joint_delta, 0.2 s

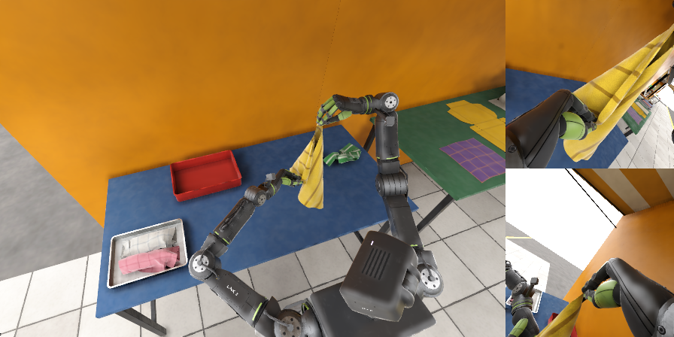R joints 105 17 -18 44 102 -87 -32, 543 -98 1389, 15 73 -66, 15 65 75, 0, tips 13 43 124, 21 48 125, 7 50 127, -12 47 122, -28 49 109. L joints 87 39 -74 98 108 -30 60, 514 -38 1124, -27 -91 -31, -96 28 0, 0, tips 14 -42 124, 22 -49 125, 6 -47 126, -12 -47 122, -28 -50 109. Torso joints 354. Base. Camera -31 335 1909, 64 -20 -74, -31 -95 -2

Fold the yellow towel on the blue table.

R493504496521493506513500t507535481i497481491m498487493r500500500l500500500 L504510499506496497503501t506465481i497520490m500511494 B500500500
